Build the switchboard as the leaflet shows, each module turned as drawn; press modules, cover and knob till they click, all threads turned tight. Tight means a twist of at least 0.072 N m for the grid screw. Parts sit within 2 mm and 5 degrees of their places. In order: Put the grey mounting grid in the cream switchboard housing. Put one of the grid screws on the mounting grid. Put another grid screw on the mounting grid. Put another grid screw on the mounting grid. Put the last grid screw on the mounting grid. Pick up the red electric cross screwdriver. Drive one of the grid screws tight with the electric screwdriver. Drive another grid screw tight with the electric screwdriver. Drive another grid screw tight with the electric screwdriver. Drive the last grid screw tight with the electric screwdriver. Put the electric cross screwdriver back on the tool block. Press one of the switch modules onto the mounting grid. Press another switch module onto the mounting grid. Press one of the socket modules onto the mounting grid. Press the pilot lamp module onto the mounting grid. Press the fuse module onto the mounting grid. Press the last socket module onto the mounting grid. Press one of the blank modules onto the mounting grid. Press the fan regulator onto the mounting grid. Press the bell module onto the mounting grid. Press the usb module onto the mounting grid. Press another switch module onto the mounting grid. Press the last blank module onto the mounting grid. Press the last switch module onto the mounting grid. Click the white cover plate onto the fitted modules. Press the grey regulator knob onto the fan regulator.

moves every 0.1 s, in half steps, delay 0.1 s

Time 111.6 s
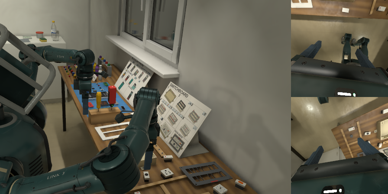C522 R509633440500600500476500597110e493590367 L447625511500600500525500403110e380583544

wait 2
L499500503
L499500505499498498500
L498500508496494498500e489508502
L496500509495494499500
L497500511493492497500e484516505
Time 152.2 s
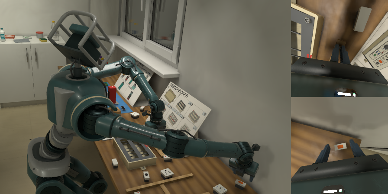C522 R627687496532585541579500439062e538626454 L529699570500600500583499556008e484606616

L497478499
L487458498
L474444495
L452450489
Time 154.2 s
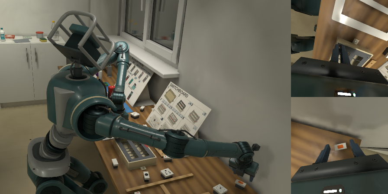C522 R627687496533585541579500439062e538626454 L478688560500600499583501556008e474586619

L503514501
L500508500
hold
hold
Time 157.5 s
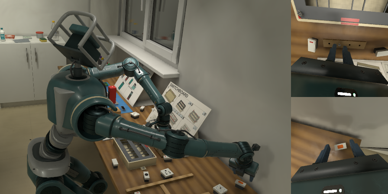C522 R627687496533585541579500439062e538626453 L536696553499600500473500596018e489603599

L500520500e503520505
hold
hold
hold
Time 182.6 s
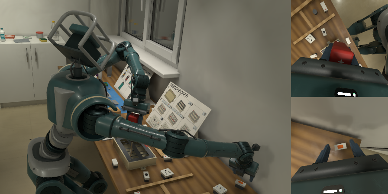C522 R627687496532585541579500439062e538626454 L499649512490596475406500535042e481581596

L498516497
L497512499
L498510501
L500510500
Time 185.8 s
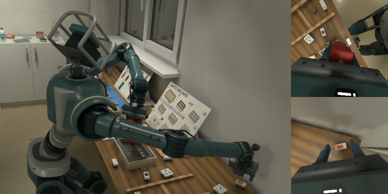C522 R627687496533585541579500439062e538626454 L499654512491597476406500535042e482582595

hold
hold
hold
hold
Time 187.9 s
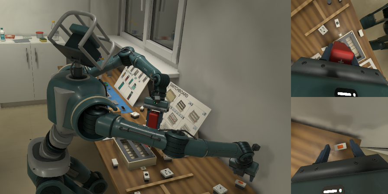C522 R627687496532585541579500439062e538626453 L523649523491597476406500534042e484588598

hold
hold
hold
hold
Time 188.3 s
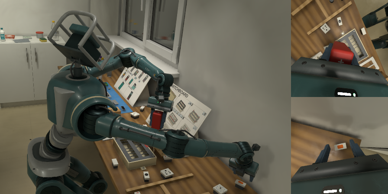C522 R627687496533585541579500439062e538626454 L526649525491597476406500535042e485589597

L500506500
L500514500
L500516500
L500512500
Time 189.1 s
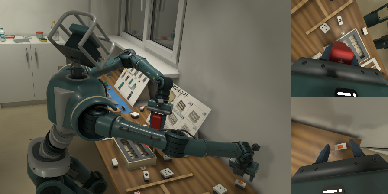C522 R627687496533585541579500439062e538626454 L526653525491597476406500535042e486591597

hold
hold
hold
hold
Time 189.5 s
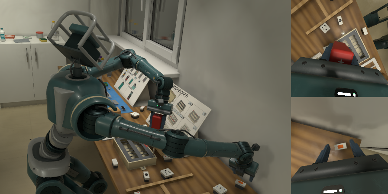C522 R627687496533585541579500439062e538626454 L526653525491597476406500535042e486591597

L499516498
hold
hold
L500516500
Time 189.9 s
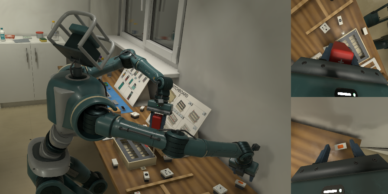C522 R627687496533585541579500439062e538626454 L526653525491597476406500535042e486591597

hold
L500516500
hold
hold
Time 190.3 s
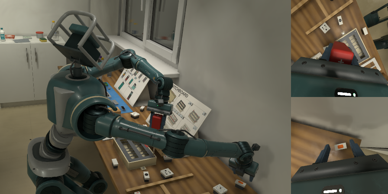C522 R627687496533585541579500439062e538626454 L526653525491597476406500535042e486591597

L500516500
hold
hold
L499516498
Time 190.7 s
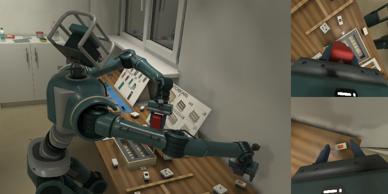C522 R627687496533585541579500439062e538626454 L526654525491597476406500535042e486591597

hold
hold
L500516500
hold
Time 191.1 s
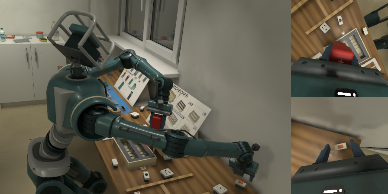C522 R627687496533585541579500439062e538626454 L526654524491597476406500535042e486591597

hold
hold
hold
hold
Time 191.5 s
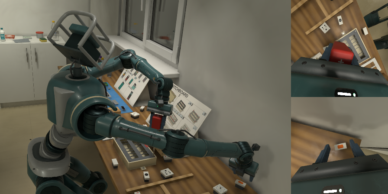C522 R627687496533585541579500439062e538626454 L526654525491597476406500535042e486591597

hold
L500514500
hold
hold
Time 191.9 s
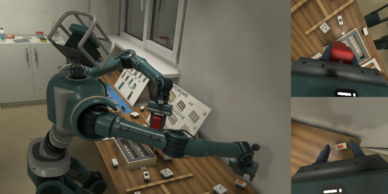C522 R627687496533585541579500439062e538626454 L526654525491597476406500534042e486591597

hold
hold
hold
hold
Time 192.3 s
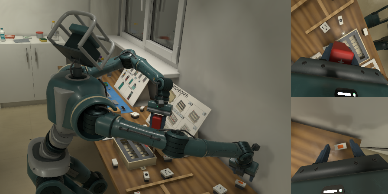C522 R627687496533585541579500439062e538626454 L526654525491597476406500533042e486591597

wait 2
L499506498500500500500
L499498498500496500500
L500490500
L500482500
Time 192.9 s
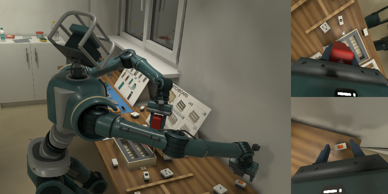C522 R627687496532585541579500439062e538626454 L526654524492597476405500531042e486591597

hold
L498490501
hold
L500498500
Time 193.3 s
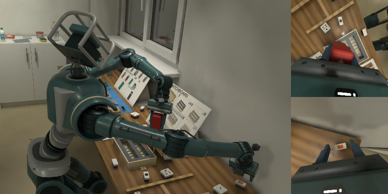C522 R627687496532585541579500439062e538626453 L526652524492597475405500531042e485590598

hold
L500494500
L498488504500498500500
L485484525502494499500
L470486551502490499500
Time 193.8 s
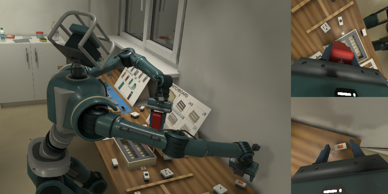C522 R627687496532585541579500439062e538626454 L525650525492597476405500530042e485589598

L461488568500488500500
L455490573501486502500
L451490581501484502500
L448490588501482502500
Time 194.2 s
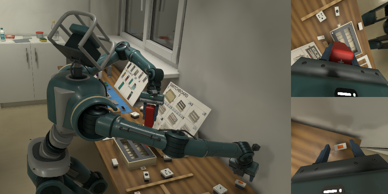C522 R627687496532585541579500439062e538626454 L517648540495597476402500520042e477584612

L447490590500482500500
L446490589503482501500
L444490590503482501500
L445492591501482502500
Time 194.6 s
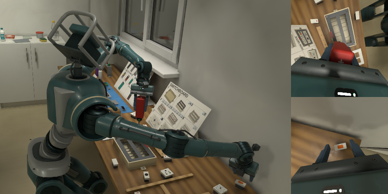C522 R627687496532585541579500439062e538626454 L505646560499597476400500506042e462581630

L447492590501482502500
L447490590500482500500
L447490590500482500500
L447492590501484502500
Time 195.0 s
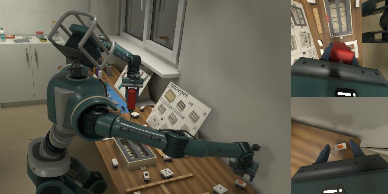C522 R627687496532585541579500439062e538626454 L493644581503597475400501492042e441584645

L449490589501484502500e398536536
L449490589501482502500e397540527
L447490590500482500500
L447492590500482500500
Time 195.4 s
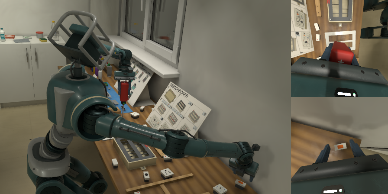C522 R627687496532585541579500439062e538626454 L482642600506597476402501479042e418593653

L447492590501482502500
L447490590499482503500
L450490591498484501500
L452494587500484500500
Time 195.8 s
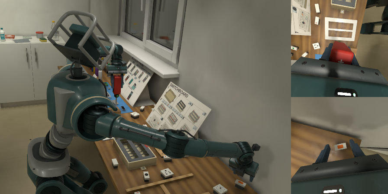C522 R627687496532585541579500439062e538626454 L470641620509597476406500465042e398608655

L463500567500486500500
L476504542501492502500
L489504521501496502500
L497500507
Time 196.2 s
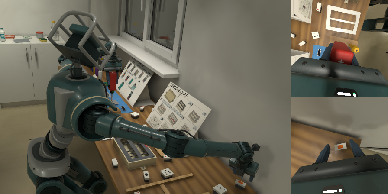C522 R627687496532585541579500439062e538626453 L462641633511597476409500458042e388618653

hold
hold
L503510501
L503522501502502499500
L500524500
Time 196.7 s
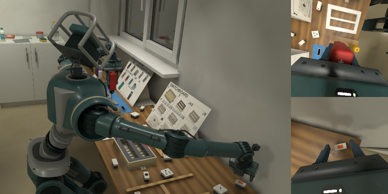C522 R627687496532585541579500439062e538626454 L463642633511597477410500457042e388619653

L499520498
L500518500
L500514500
L500508500
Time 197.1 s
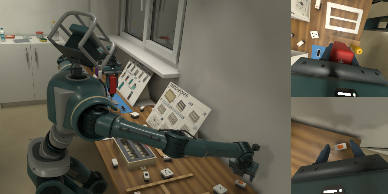C522 R627687496532585541579500439062e538626453 L463648633511597477409501458042e386621653

hold
hold
hold
L500512500
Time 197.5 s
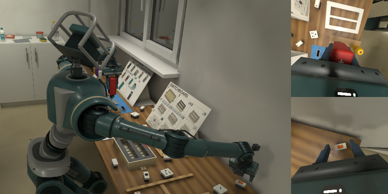C522 R627687496532585541579500439062e538626454 L463649633511597477409500458042e386621653

L500530500
L500542500
L500542500
L500536500
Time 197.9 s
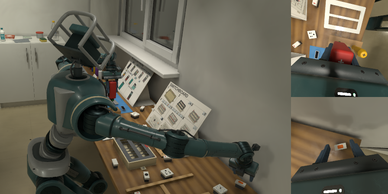C522 R627687496532585541579500439062e538626454 L463656633511597477409500458042e385623652

L500530500
L500522500
L500516500
hold
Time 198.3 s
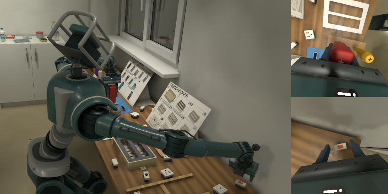C522 R627687496532585541579500439062e538626454 L463663633511597477409500458042e383624651

L500500500
hold
hold
L500500500500500500522
hold
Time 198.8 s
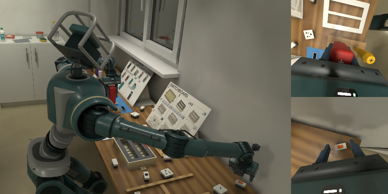C522 R627687496532585541579500439062e538626454 L463664633511597477409500458042e383625651

hold
hold
hold
hold
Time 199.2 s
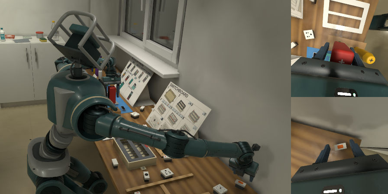C522 R627687496533585541579500439062e538626454 L463664633511597477409500458064e383625651

L500488500
L500466500
L500444500
L500432500
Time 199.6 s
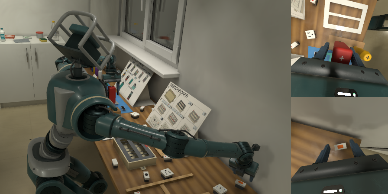C522 R627687496532585541579500439062e538626454 L463658633511597477409500458064e383624651

L502426499
L508424498
L522436489501500502500
L541456475504502502500e547442512
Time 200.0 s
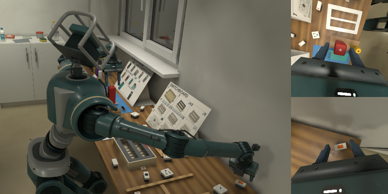C522 R627687496533585541579500439062e538626454 L464642633511597477409501458064e388619653

L558480465e556432508
L570498460503502501500
L577516458503504501500
L582526453504504500500
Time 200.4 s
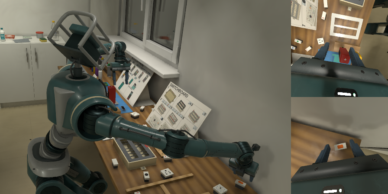C522 R627687496533585541579500439062e538626453 L478638625509597480408500460064e400605655

L583530452504504500500
L586530453504504500500
L585532451504504500500e602462479
L584532449503504501500e600466472
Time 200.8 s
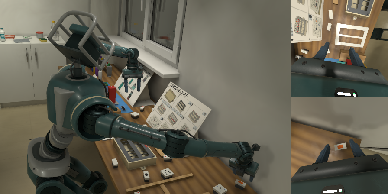C522 R627687496533585541579500439062e538626453 L497645614508598483407501463064e420594654

L582532446503504501500
L580534443504504500500
L575534439504504500500
L569534433504504500500
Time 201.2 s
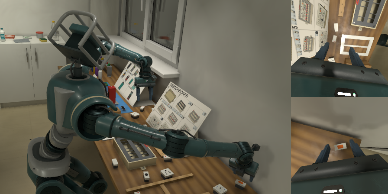C522 R627687496533585541579500439062e538626454 L514652601506599486406501466064e443589646

L566536428504506500500
L562536425505506501500
L556536422505504501500
L548536417504504500500
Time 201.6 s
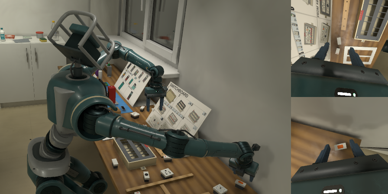C522 R627687496533585541579500439062e538626454 L528659585504599490405501469064e463589634

L543536413504506500500
L537536410505506501500
L531536409505504501500
L527536409504504500500
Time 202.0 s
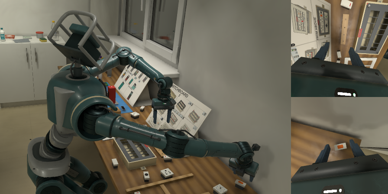C522 R627687496533585541579500439062e538626454 L537667565502600494404500473064e479593618

L527536409504506500500
L527538409505506501500
L525544413504504502497
L522552419503504501497
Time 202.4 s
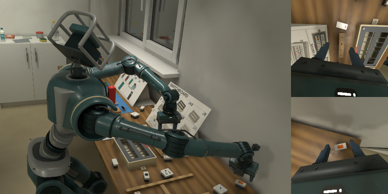C522 R627687496533585541579500439062e538626454 L543676545500600498403500477064e489600598

L517554439503504501500
L510550466502502499500
L504536488
L502516499
